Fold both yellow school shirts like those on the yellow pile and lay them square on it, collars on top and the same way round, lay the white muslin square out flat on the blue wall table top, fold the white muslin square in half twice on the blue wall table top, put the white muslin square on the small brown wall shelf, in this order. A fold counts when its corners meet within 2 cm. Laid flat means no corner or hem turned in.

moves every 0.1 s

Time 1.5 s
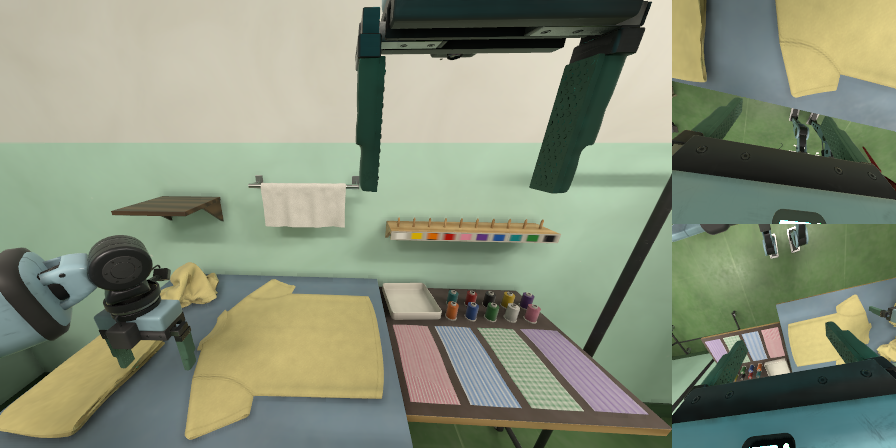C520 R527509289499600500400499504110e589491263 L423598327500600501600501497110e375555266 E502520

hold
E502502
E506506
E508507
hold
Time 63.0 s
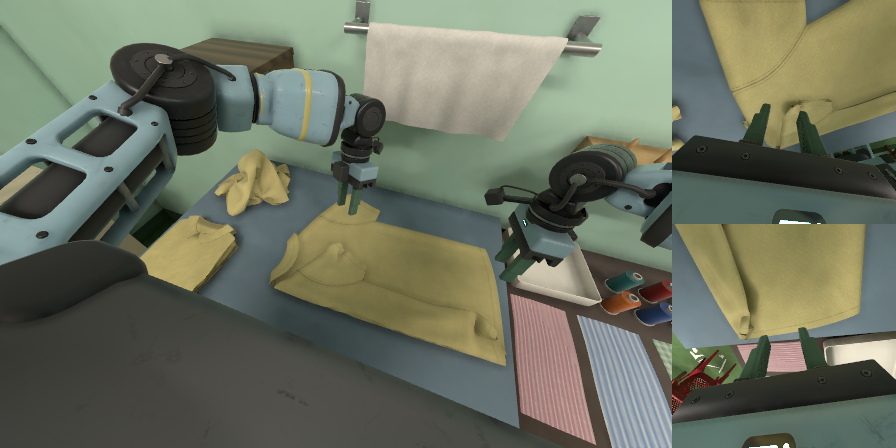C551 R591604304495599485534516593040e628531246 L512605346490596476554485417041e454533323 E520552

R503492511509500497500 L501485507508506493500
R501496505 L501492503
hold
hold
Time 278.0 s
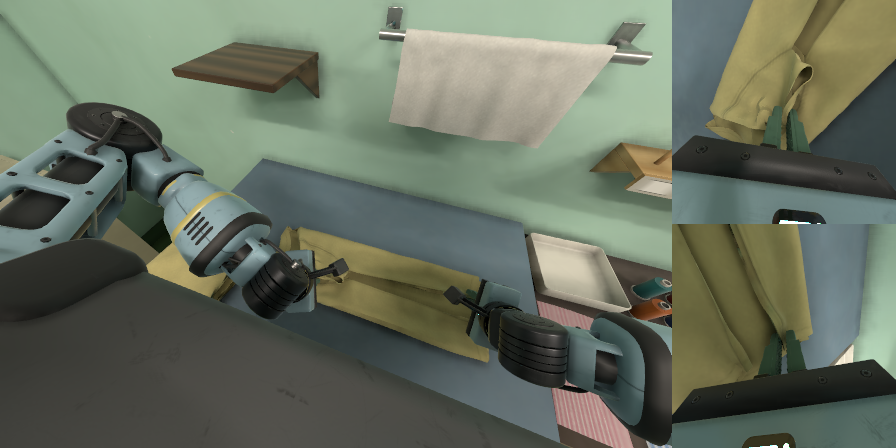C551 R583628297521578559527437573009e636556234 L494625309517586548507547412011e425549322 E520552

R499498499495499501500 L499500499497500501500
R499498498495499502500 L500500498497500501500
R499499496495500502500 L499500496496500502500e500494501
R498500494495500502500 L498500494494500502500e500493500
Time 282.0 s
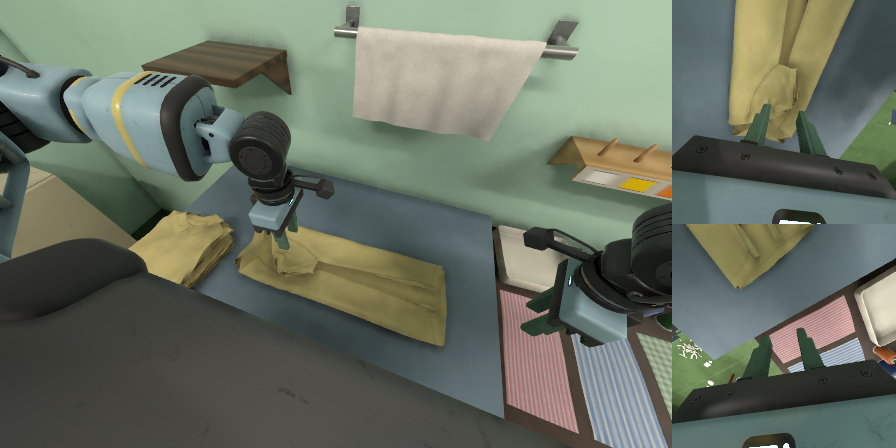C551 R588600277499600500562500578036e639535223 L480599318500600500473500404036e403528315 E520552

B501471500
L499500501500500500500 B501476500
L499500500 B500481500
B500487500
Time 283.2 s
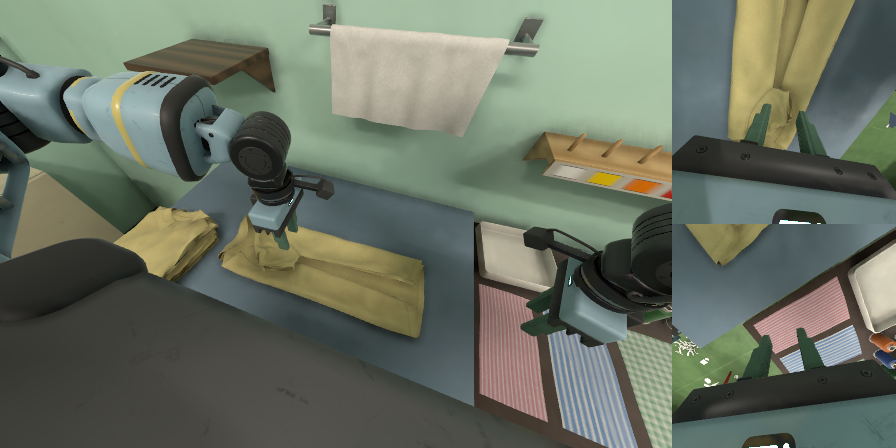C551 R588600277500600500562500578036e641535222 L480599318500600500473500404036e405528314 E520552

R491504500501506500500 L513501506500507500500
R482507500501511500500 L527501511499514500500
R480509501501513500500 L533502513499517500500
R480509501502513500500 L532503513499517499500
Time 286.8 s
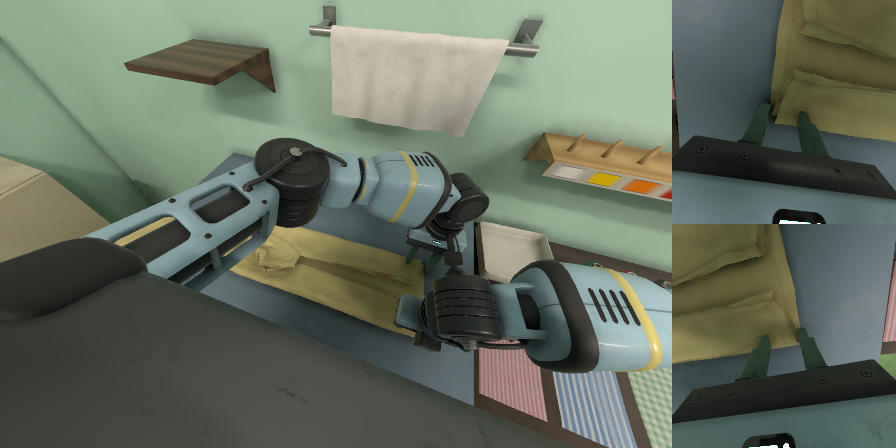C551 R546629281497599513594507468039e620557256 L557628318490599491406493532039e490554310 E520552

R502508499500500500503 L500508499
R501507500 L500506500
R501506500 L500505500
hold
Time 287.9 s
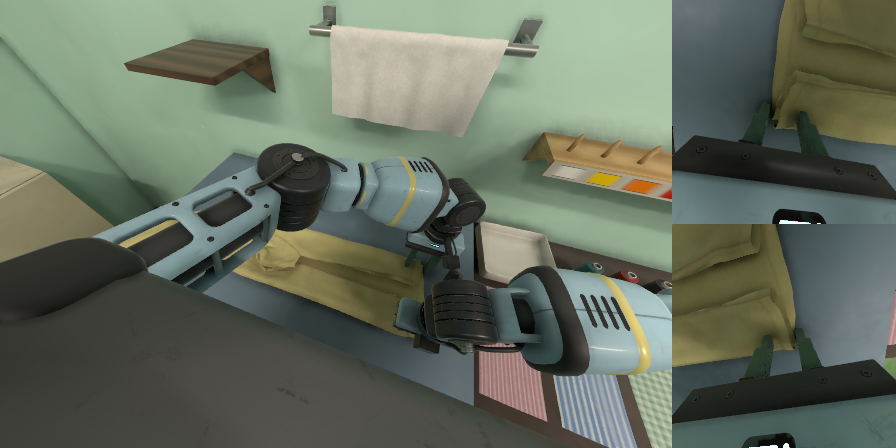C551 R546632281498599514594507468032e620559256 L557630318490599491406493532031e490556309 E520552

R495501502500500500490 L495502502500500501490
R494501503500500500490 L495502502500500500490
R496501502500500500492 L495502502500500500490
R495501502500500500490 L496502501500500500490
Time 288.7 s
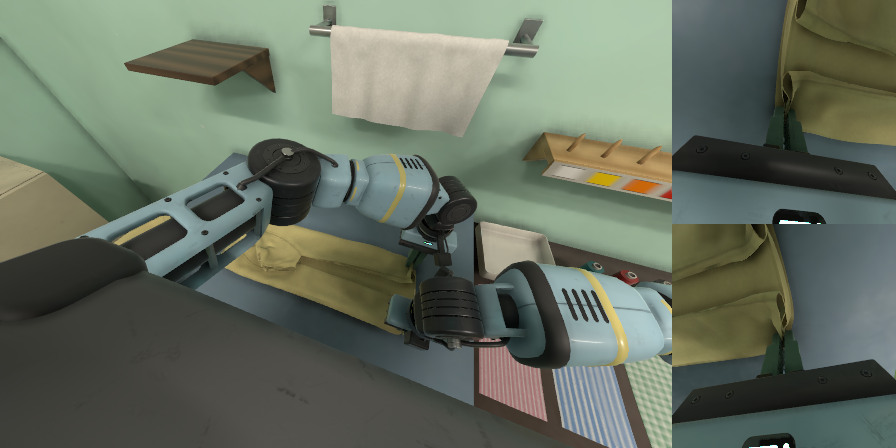C551 R542632282498599514594507468004e617560259 L554630320490599491406493532004e486555312 E520552

hold
hold
L499503500500500500490
hold
hold
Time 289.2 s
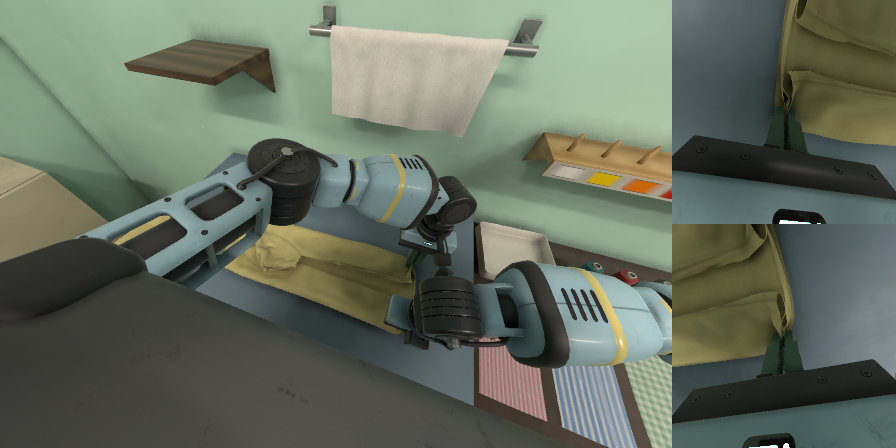C551 R542632282498599514594507468004e617560259 L554630320490599491406493532003e486555312 E520552

R503499499499500499500 L502500499500500499500e501497501
R506497498499500498500 L505498498499500498500e502496500
R508496498499500497500 L507497497499500497500
R509495497499500497500 L508496497499500497500
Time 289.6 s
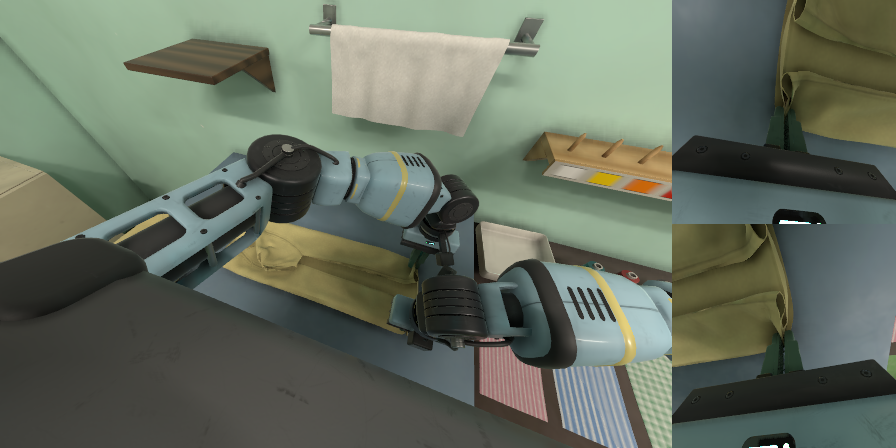C551 R544630281500599513595504468004e617558258 L556629319492599490406496532003e486554312 E520552

R508496497499500497500 L508497497499500497500
R508496497499500497500 L509497497499500497500
R509497497498500496500 L509498497498500496500
R510498497498500496500 L510498496498500496500
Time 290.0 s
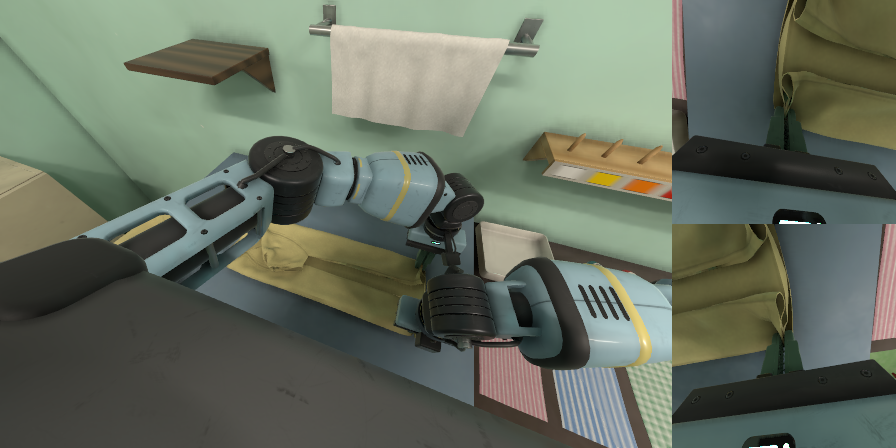C551 R548629280505599511595499468004e618556258 L559628317497599488405501533003e487554311 E520552

R510498497499500496500e500493501 L510498497499500496500
R510498496499500496500 L510498496499500496500
R508498497498500496500 L508498497498500496500
R506497497498500496500 L506497498498500496500
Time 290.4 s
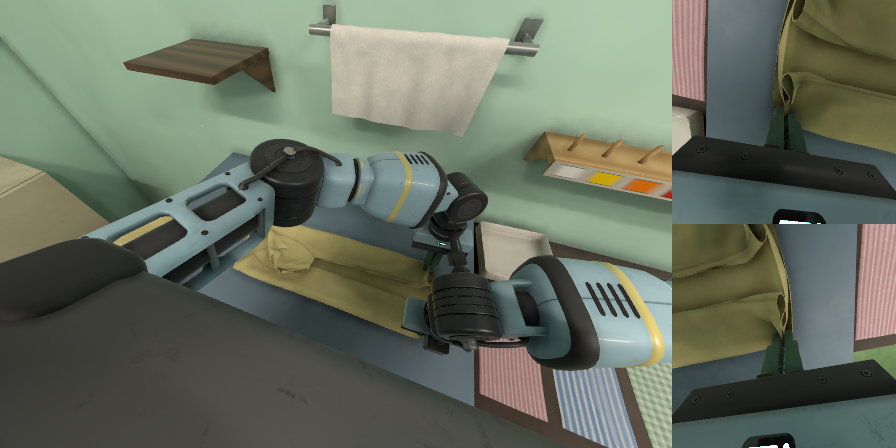C551 R552628278511599509594493468004e619554258 L563627316503599486406507533003e488555311 E520552

R502493499499500496500 L502493500499500496500
R498489500499500497500 L499488501500500497500
R496484502499500498500 L497483501500500497500
R494480502498500498500 L495480502499500498500
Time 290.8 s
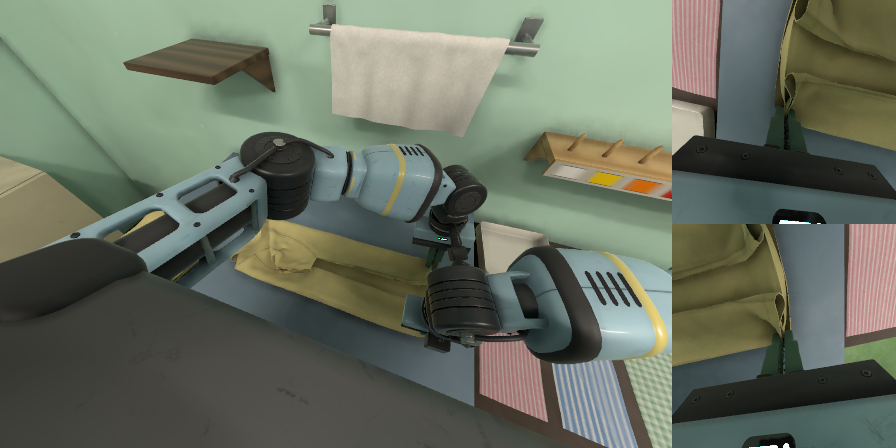C551 R552623278515599507594488468004e617551260 L563622316508599486406512533003e484553313 E520552

R493478502498500498500 L494478503499500498500e488485508
R492478503499500498500 L493478503499500498500
R491479503499501498500 L491479503499500498500
R490480504499501498500 L490480503499500498500
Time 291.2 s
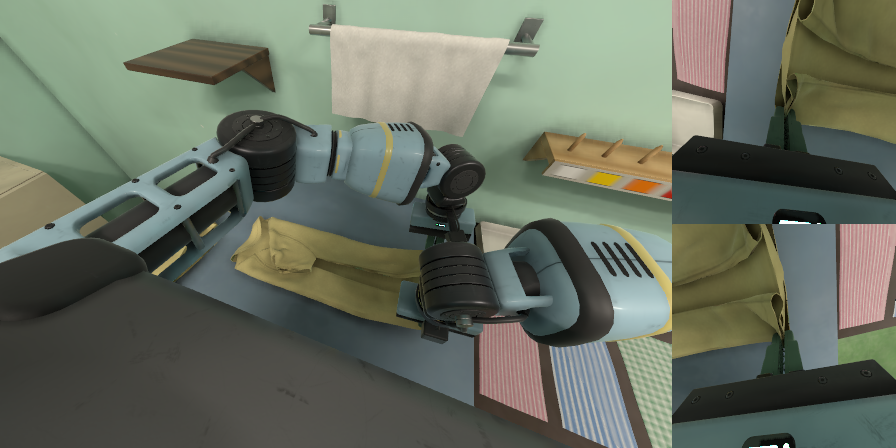C551 R548613280518598505593485468004e613546264 L560612317511598485407515532003e478547317 E520552

R488480505499500498500 L489479504500500498500
R486479505499500498500e483484512 L487479505500500498500
R484479505498500498500 L485479505499500497500
R485481505498500498500 L485481505e480489507
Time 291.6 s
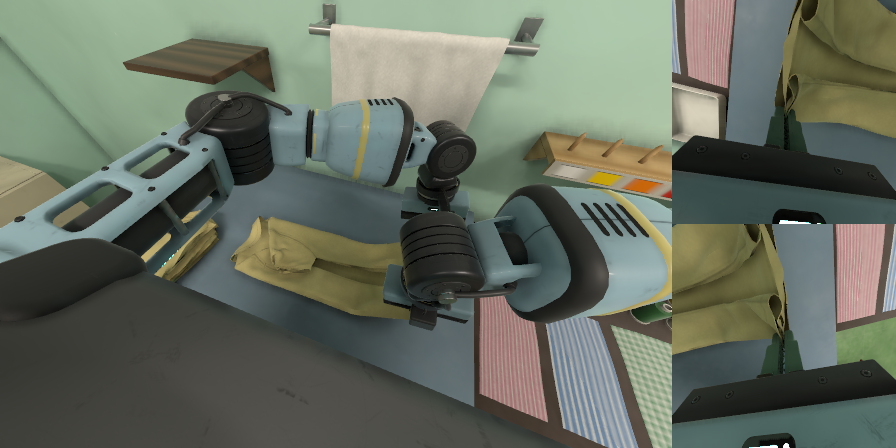C551 R542604282521598503593481468004e606539269 L554603319514598484407519532003e470543320 E520552

R490488503 L491488504e489491503
R497496501 L498496501500500500500
hold
hold
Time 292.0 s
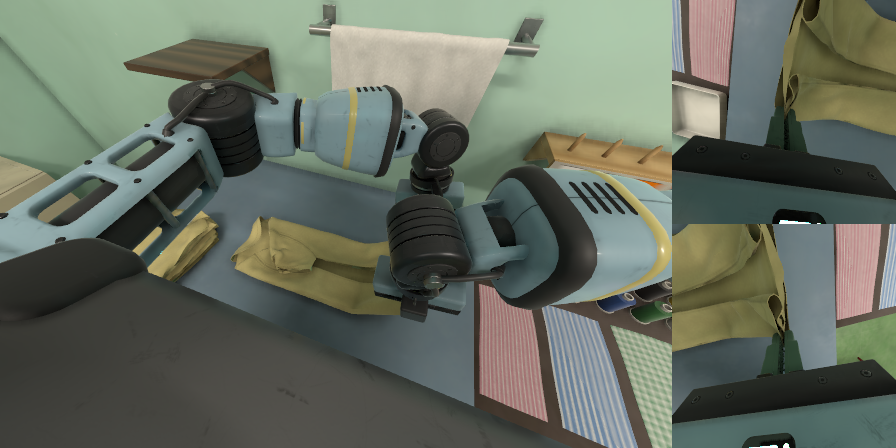C551 R540601283522598503593480468004e603538270 L552600320515598484407519532003e467540321 E520552

hold
hold
hold
hold
B500502500
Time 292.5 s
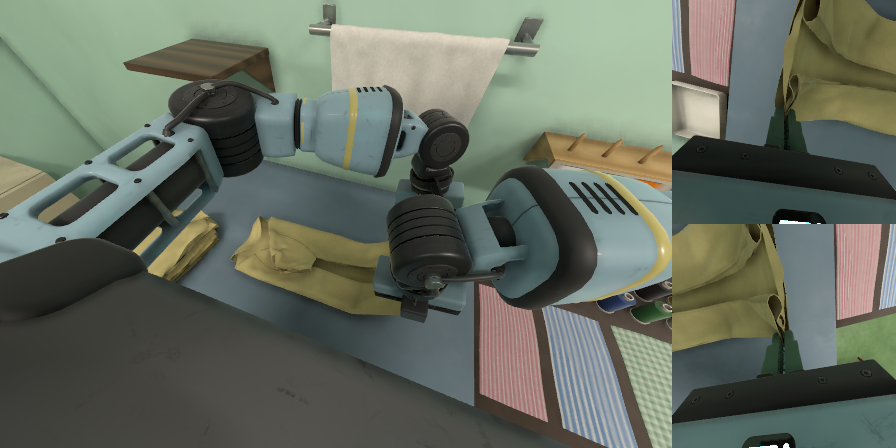C551 R540601283522598503593480468004e603538270 L552600320515598484407519532003e467540321 E520552

B500506500
B500510500
B500514500
B500517500
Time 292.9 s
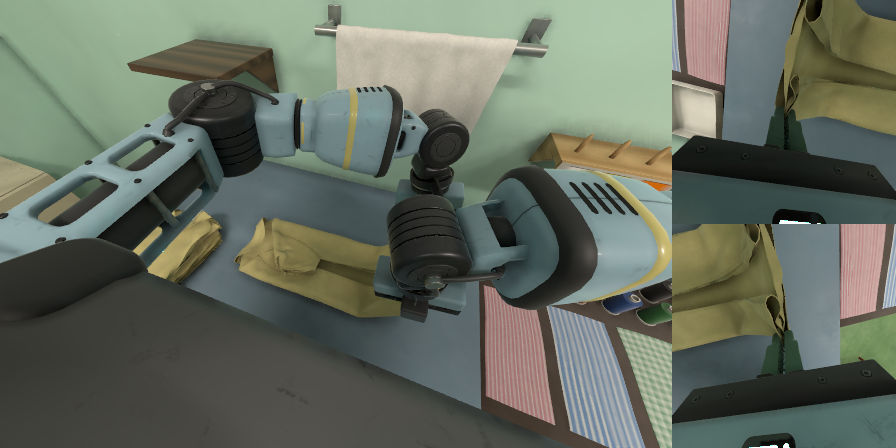C551 R540601283522598503593480468004e603538270 L552600320515598484407519532003e467540321 E520552

B500520500
B500524500
B500527500
B500530500
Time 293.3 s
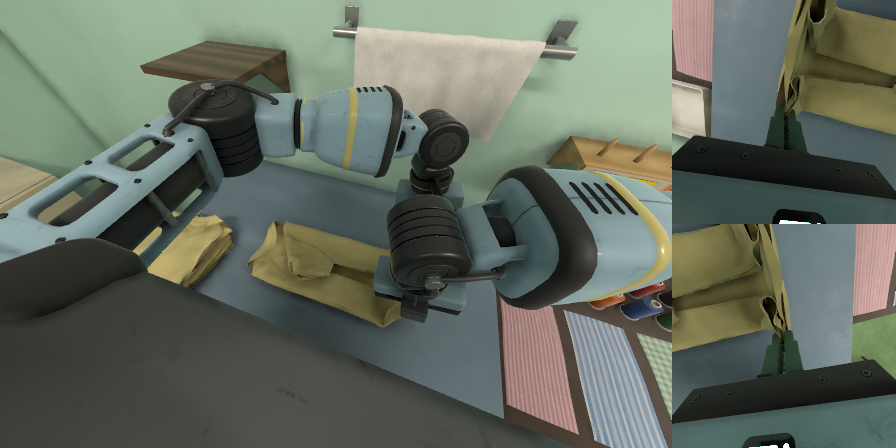C551 R540601283522598503593480468004e603538270 L552600320515598484407519532003e467540321 E520552

B500532500
B500534500
B500535500
B499537500
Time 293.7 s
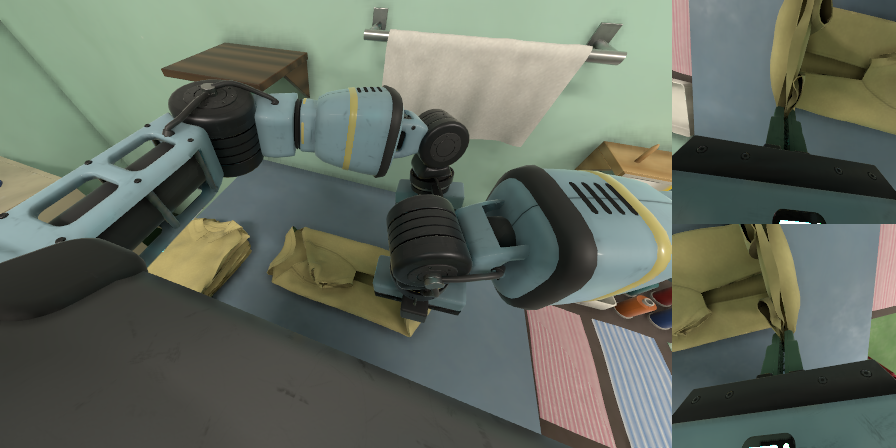C551 R540601283522598503593480468004e603538270 L552600320515598484407519532003e467540321 E520552

B499538500
B500538500
B500538500
B500537500
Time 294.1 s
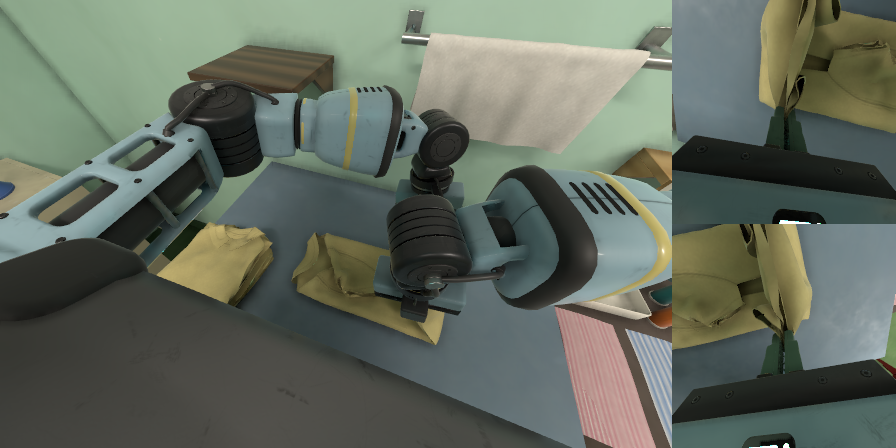C551 R540601283522598503593480468004e603538270 L552600320515598484407519532003e467540321 E520552

B500536500
B500535500
B500534500
B500532500
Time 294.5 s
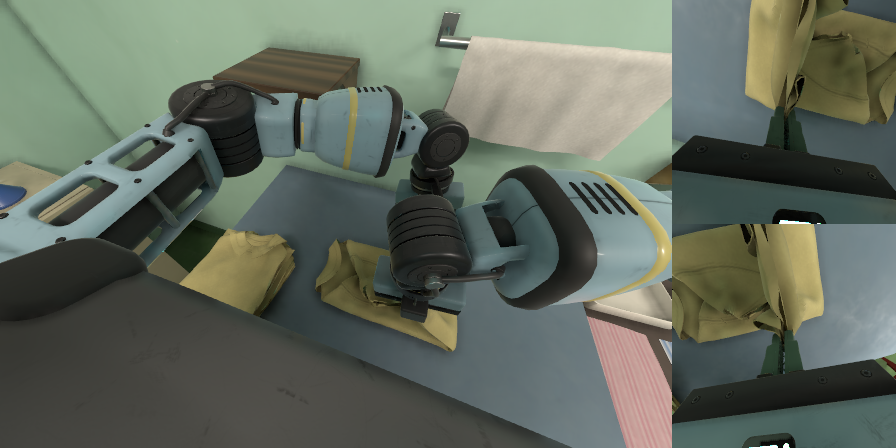C551 R540601283522598503593480468004e603538270 L552600320515598484407519532003e467540321 E520552

B500529500
B500526500
B500523500
B500520500
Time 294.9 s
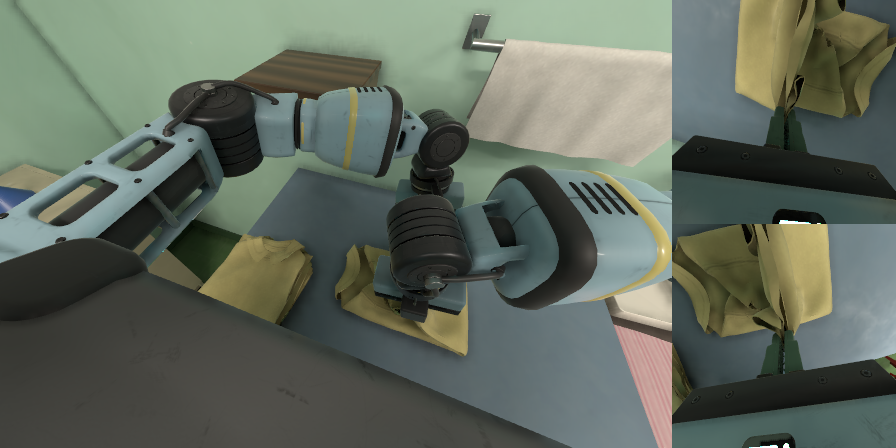C551 R540601283522598503593480468004e603538270 L552600320515598484407519532003e467540321 E520552

B500517500
B500513500
B500509500
B500505500
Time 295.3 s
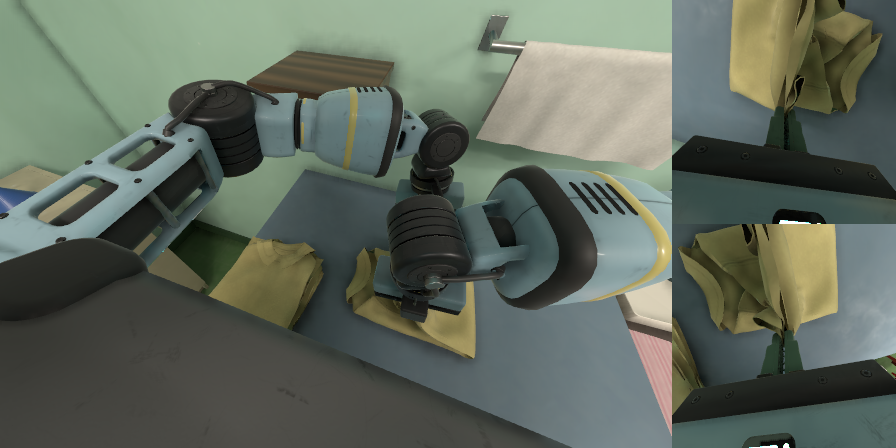C551 R540601283522598502593480468004e604538270 L552600320515598484407519532003e468540321 E520552

hold
hold
hold
hold
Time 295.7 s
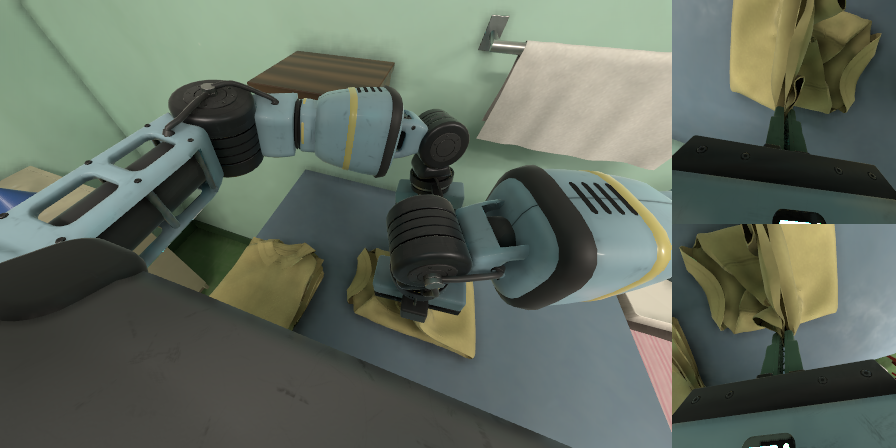C551 R540601283522598503593480468004e603538270 L552600320515598484407519532003e467540321 E520552

hold
hold
R496505502499500497500 L496505501499500497500
R491509503498500494500 L491510503498500494500
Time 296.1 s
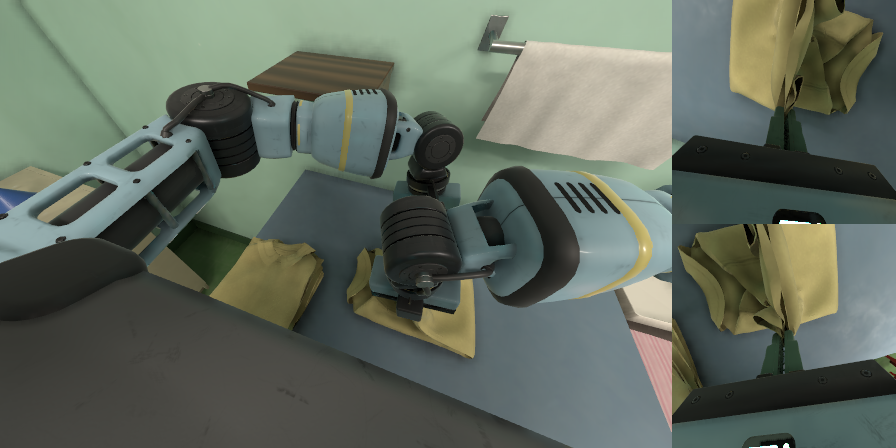C551 R539603283525597502592477468004e601538272 L551602320517597483408522532003e465541322 E520552

R489511504497500492500 L488512504497500492500
R490511504497500492500 L489512504497500492500
R491512503498500493500e472497511 L491513503497500492500
R491512503498500493500e472491510 L492513502497500492500
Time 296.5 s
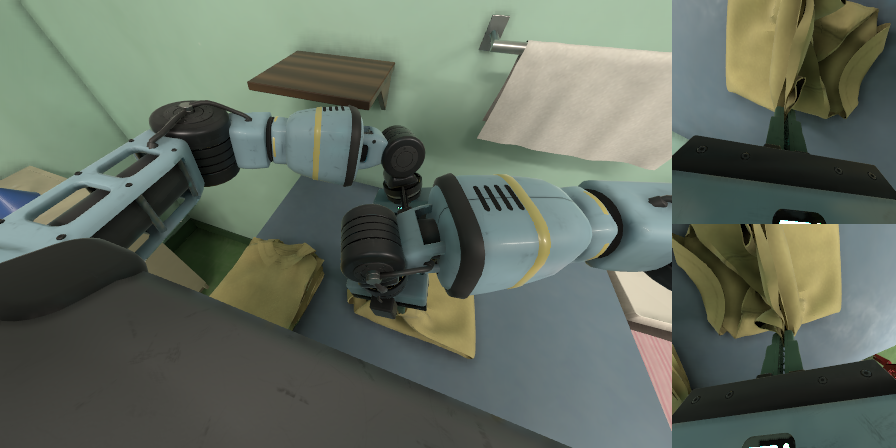C551 R534607285536593498589465469004e590539277 L547607322529593479411534531003e455547324 E520552

R491512504498500492500e472496509 L491513503497499492500
R491513504497500492500 L491514503497499492500
R492514503497500492500 L492514503497500492500
R492515502497500492500e472503506 L492514503497500491500
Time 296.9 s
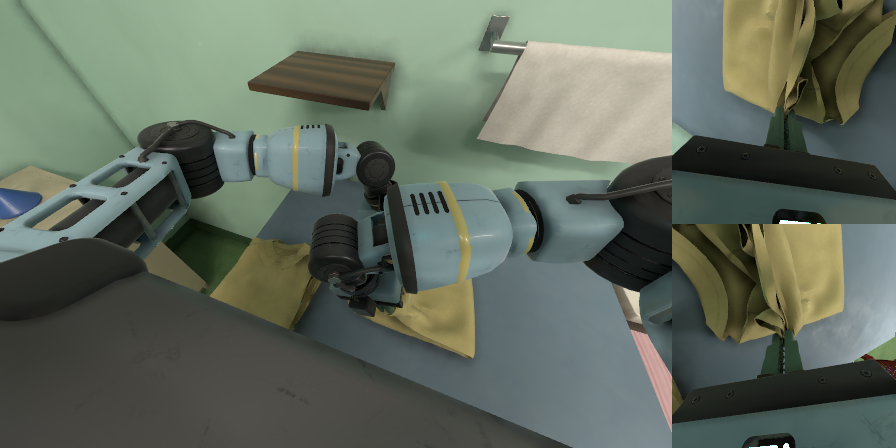C551 R531614286547588493583453471004e578540280 L543613323540588475416546529003e446554324 E520552

R493514502497499492500e469497505 L493514503497500491500
R493513503498499492500e472501504 L493514502497500492500
R494513502498500493500e477509503 L494513502497500493500
R495512501498500495500e482511502 L495512502498500494500
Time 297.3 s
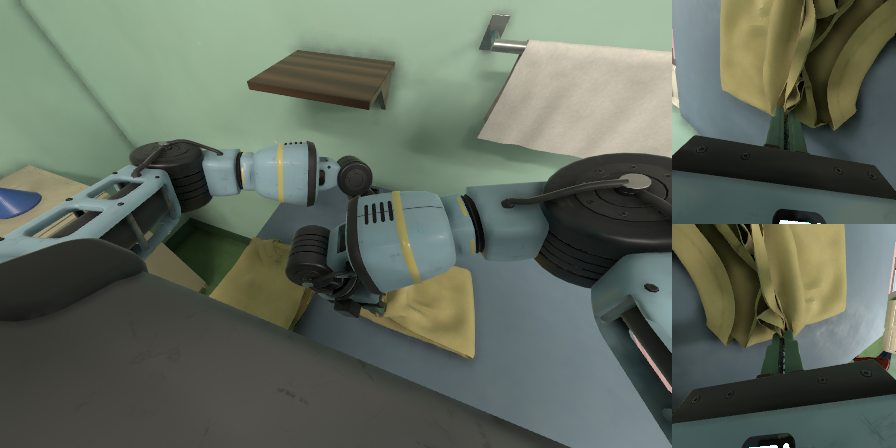C551 R528619287557582490578443473004e566541282 L540619324550582471422557527003e439562322 E520552

R496511502498500496500e487512500 L496511502499500495500
R496511502499500495500e487516500 L496511501498500495500
R497511501499500495500e488517500 L497511501498499495500
R498510500498500496500e492517499 L497511500498499496500
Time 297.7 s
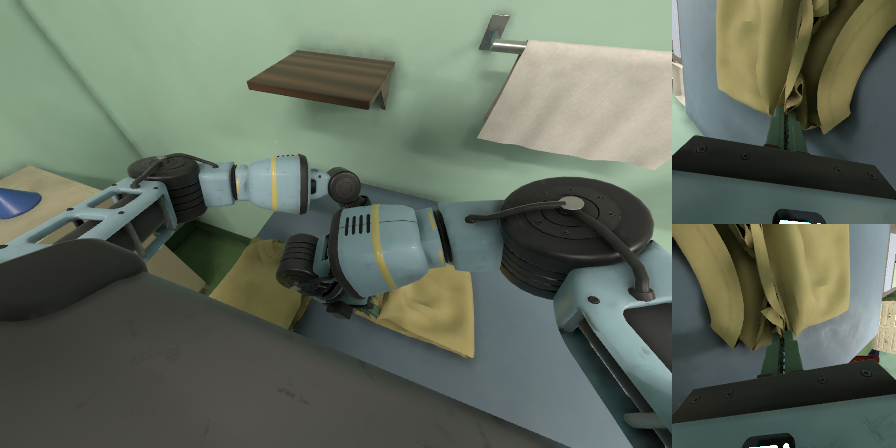C551 R526624287562577488573437475004e561547282 L539624324556577470426563525003e435567321 E520552

R499504501499500497500 L499504501499500497500
hold
hold
L500500500
R500500500500500500504 L500500500500500500510
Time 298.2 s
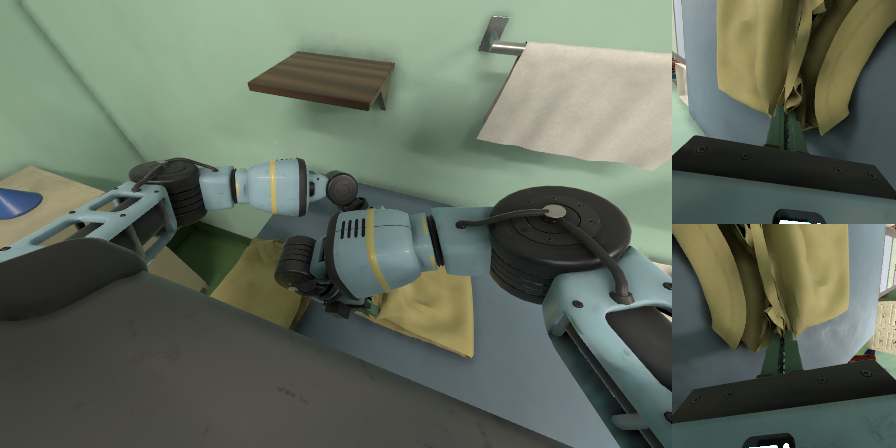C551 R526625288564576488572435475004e559550282 L538625325557576469427564525003e434569320 E520552

R500501500 L500500500500500500505
R500501500500500500506 L500500500500500500504
R499501500 L500501500
R499501500500500500506 L499501500500500500506
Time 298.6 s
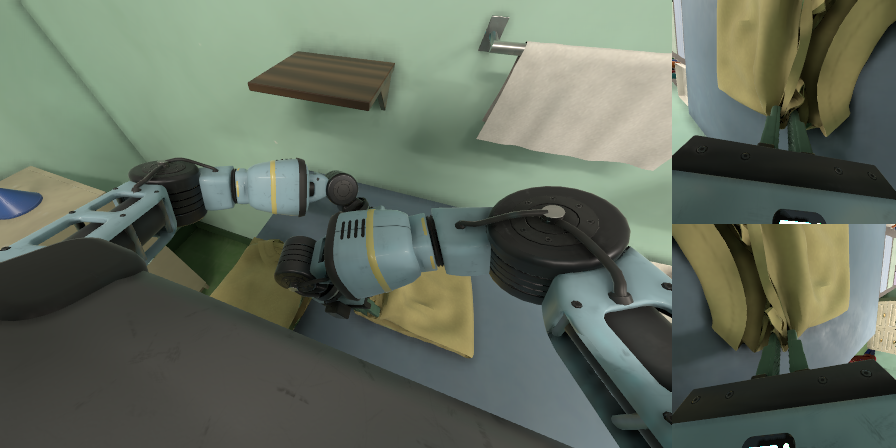C551 R526626288564576488572435475012e559550282 L538625325557576469427564525012e434569320 E520552

R498500501e501504500
R498499501e502507500 L498499501
R496498502e501507499 L496498502
R495497502e499507499 L494496502
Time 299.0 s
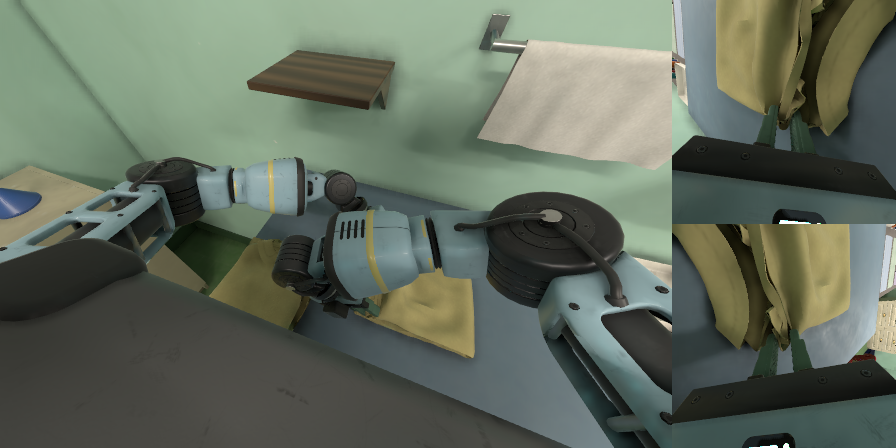C551 R525625288564576488572435475018e559552281 L537624325557576469427564525018e433568320 E520552

R496498501e501510498 L496498501
Re505515498
R500499501e506516497 L500500500500500500503
R497498501 L497498501500500500503
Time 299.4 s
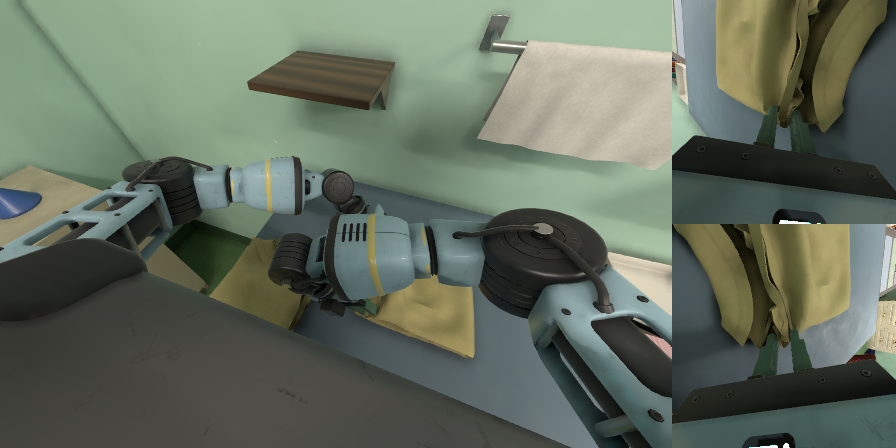C551 R524624288564576488572435475018e560558280 L536624325557576469427564525021e432568320 E520552

R493494503500500500503 L493493503
R489491503501500502500e492487502 L489491504500500501500
R488489504502500504500e495487502 L488489505501500503500
R490488504502500505500e499489502 L490488504502500505500
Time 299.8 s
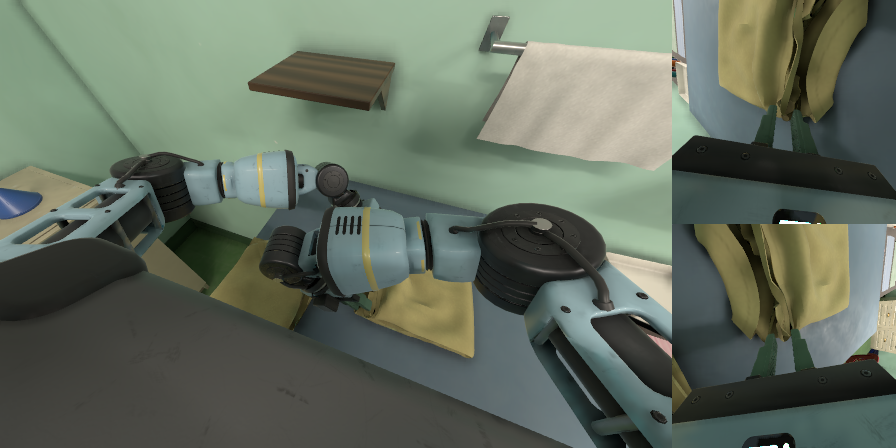C551 R520621290562578489574438474021e558555281 L532621327556578470426563525021e429566320 E520552

R492488503501500505507e501489502 L492488502502500506507
R495488502502500506500e506484502 L495487502502500507500
R497489501503500508506e511479502 L497488501503501508506
R498490501504500510500e515477501 L499490500503501510500
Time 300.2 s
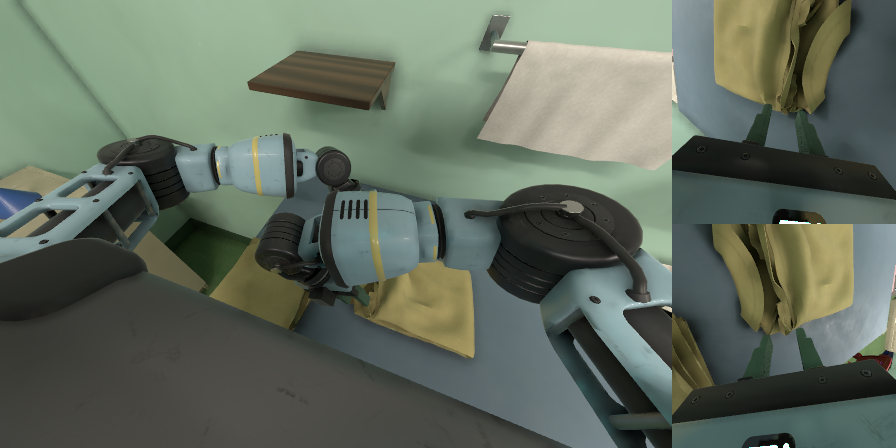C551 R517616291554584492580446472034e560548282 L530615328547584473420554527034e430559322 E520552

R499491501504500510506e515476500 L500491501503500510506
R499493501504500510500e514482500 L500493501503500510500
R499496501503500510506 L499496500503501510506e516485504
R499498501503500510500 L501498500503501510500
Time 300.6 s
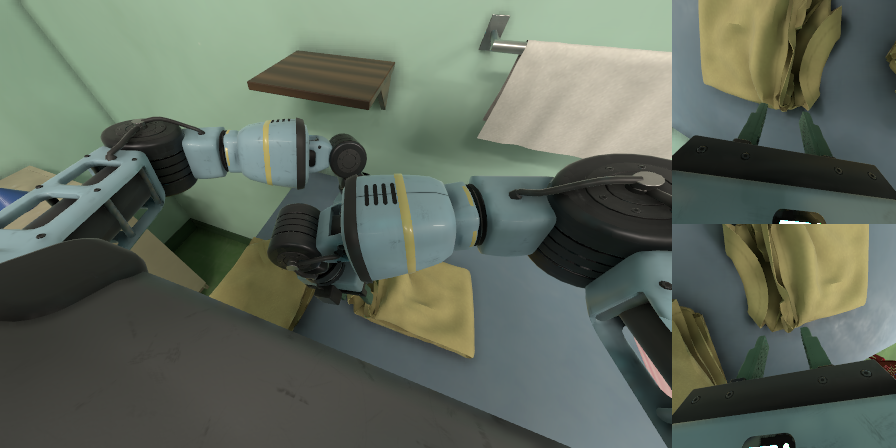C551 R517612291540591497587461470046e568541282 L529612328533591477413540530046e436552324 E520552

R501499501504500510506 L503499500503500511506
R503503499504500510500 L504503499503500511500
R505503498504500510506 L506503499504501510506
R507504497504500510500 L507505498504501510500
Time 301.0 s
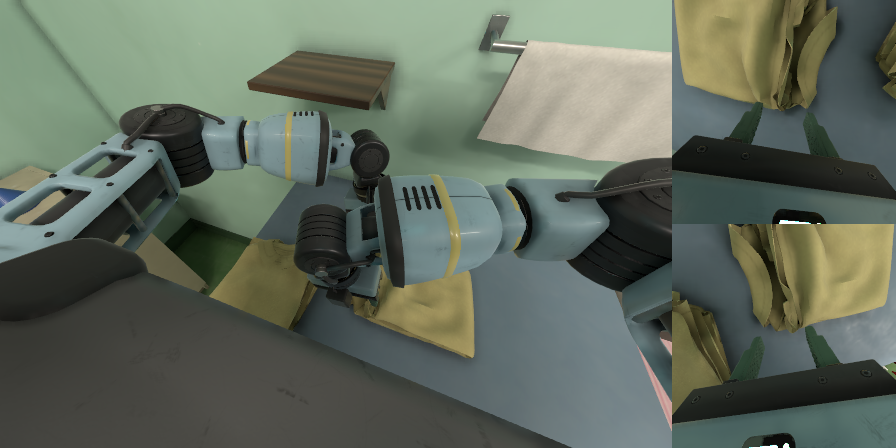C551 R518613291526597503592476468058e577541280 L531613328519596481408524532058e446548324 E520552

R509505497504500510500 L507507497503500511500
R507505498503500507500 L506506498502500508500
hold
hold
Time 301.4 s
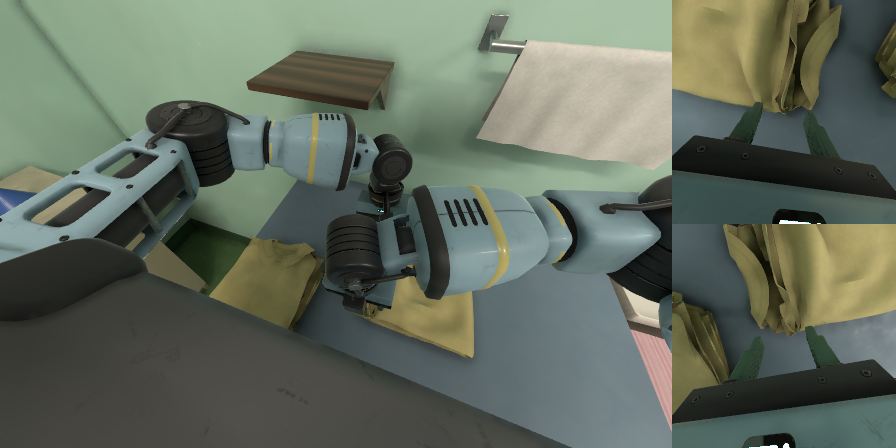C551 R520615290516598507594487467058e585543278 L533615327507598484406512532058e453548324 E520552

hold
R502508498500500500503 L502508500500500500503
R504515497500500500505 L504516501500500500504
R504518497 L504518501
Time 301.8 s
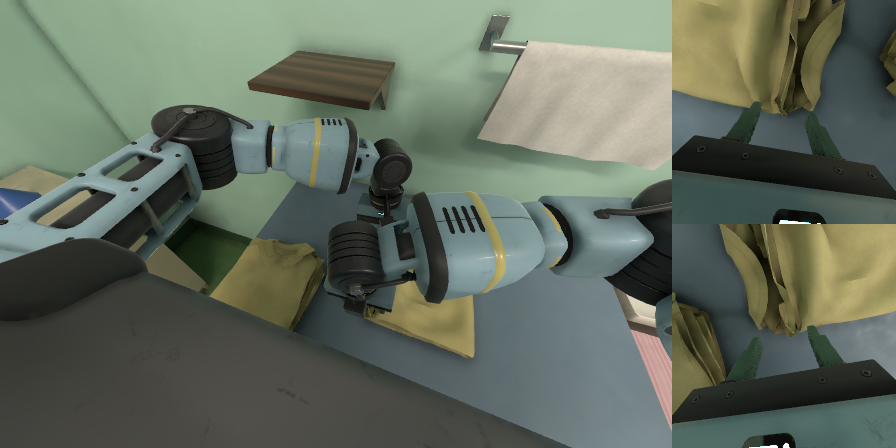C551 R521618290516598507594487467063e586545278 L534618327508598484406512532062e455550324 E520552

R502516497 L503516501e503505498
R501515498 L501515500
R501514499 L501513499
R501513500 L501512499
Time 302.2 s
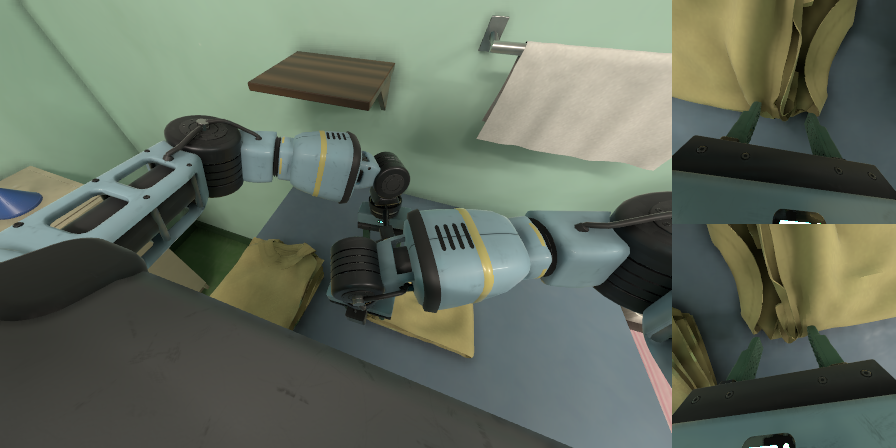C551 R522625289516598507594487467063e586549278 L535625327508598484406512532062e457553323 E520552

R500511501 L500509500
R500510500 L500508500
R500508500 L500507500
R500506500 L500506500
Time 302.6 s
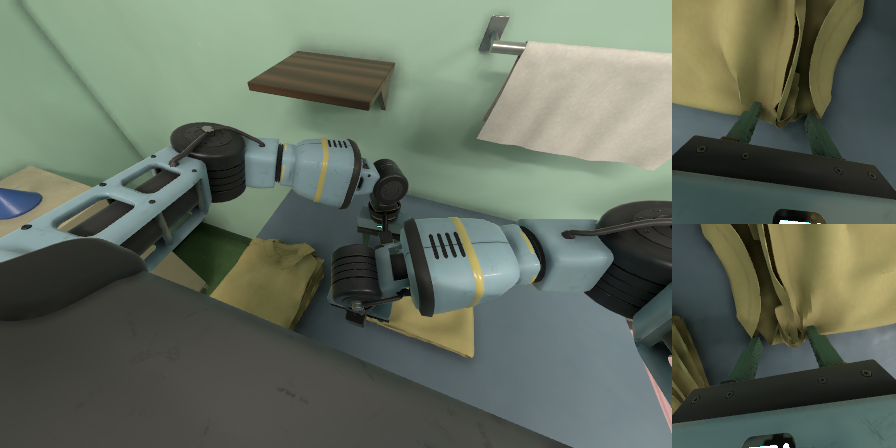C551 R522629289516598507594487467063e586551278 L535629327508598484406513532062e457555323 E520552

R500505500 L500504500
L500502500
hold
hold
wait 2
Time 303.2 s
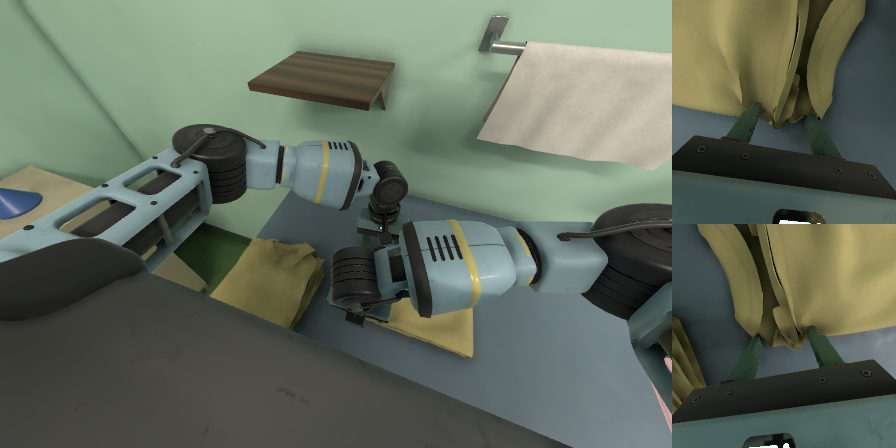C551 R522631289516598507594487467063e586552278 L535629327508598484406512532062e457556323 E520552

R502502499500500500490 L502503499500500500490
R504503499500500500490 L504503499500500499490
R505503498500500500490 L506503498500500499490
R506502498500500500490 L507503497499500499490
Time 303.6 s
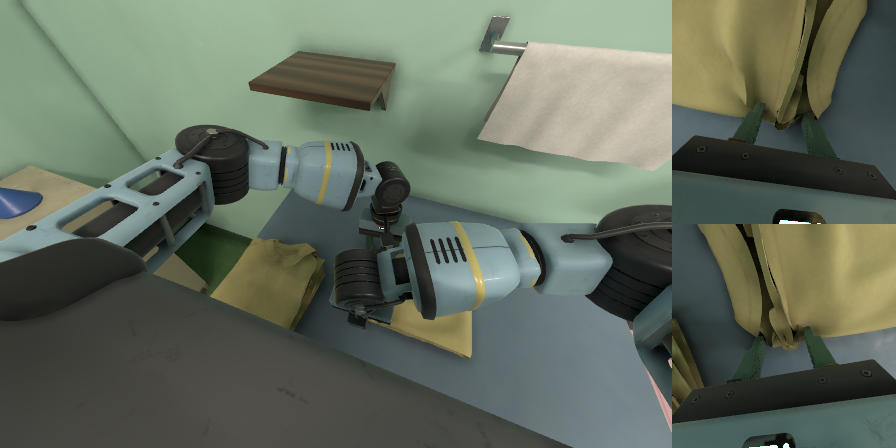C551 R523631288516598507594487467046e587552278 L537630327507599485406512532046e459556322 E520552

R507502498500500500490 L507503497499500499490
R507502498500500500490 L506502497500500500490
R506502498499500500490 L507502497500500499490
R506501498499500500490 L505502498500500500490
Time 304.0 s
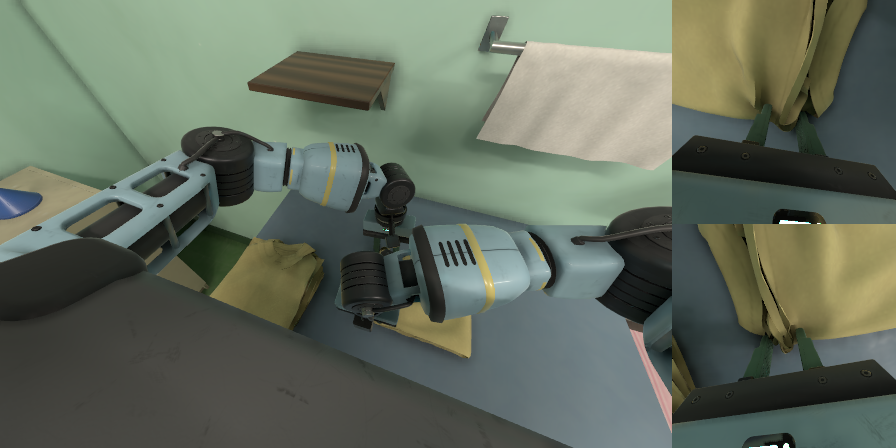C551 R526631288516598507594487467027e589552277 L539629326508598485406513532027e460556322 E520552

R506501499500500500490 L505502498500500500490
R506502499500500500490 L504503499500500500490
R505502498500500500490 L504503498500500500490
R505502498499500500492 L504503498500500500492
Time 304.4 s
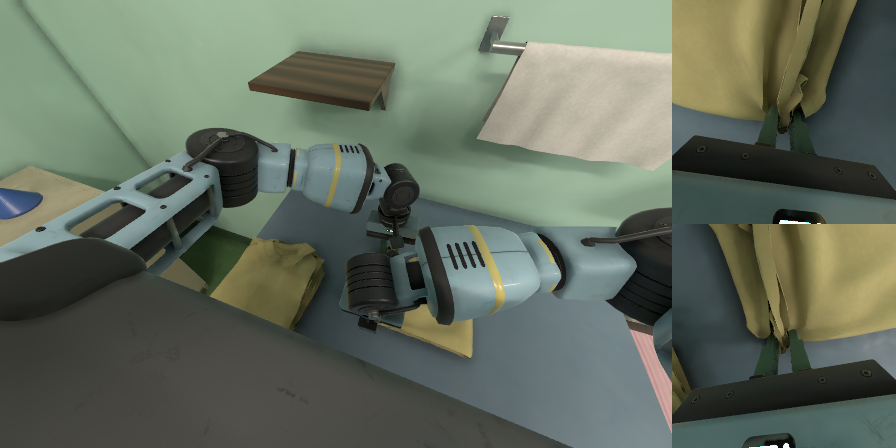C551 R528631287516598508594487467013e591552276 L541629325508598485406513532012e462556321 E520552

L503503499
R502503500500500500494 L502504500500500500494
R501503500500500500494 L501503500500500500494
L500504500500500500495
R501504500 L500504500500500500495
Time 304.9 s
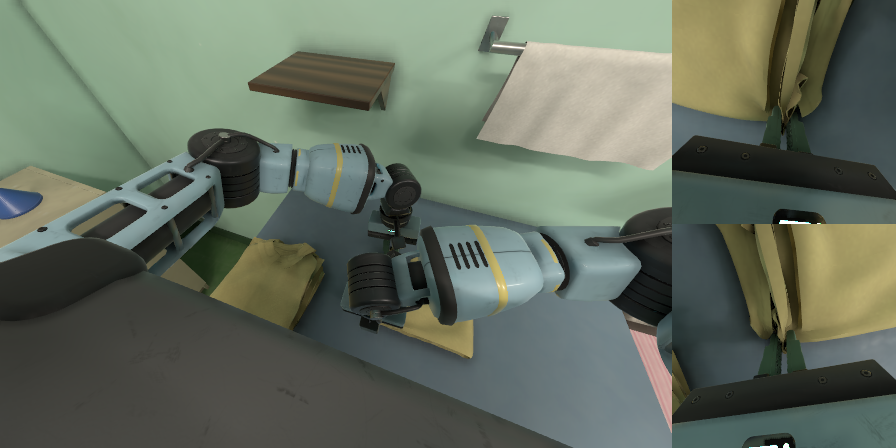C551 R528630287517598508594487468009e591551276 L541629325508598485406513532009e463557321 E520552

hold
L500504500
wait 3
R501498500499500501500 L500499500500500501500
R501493500499500502500 L501493500e503492501
R501489500e505490499 L502488500501500501500
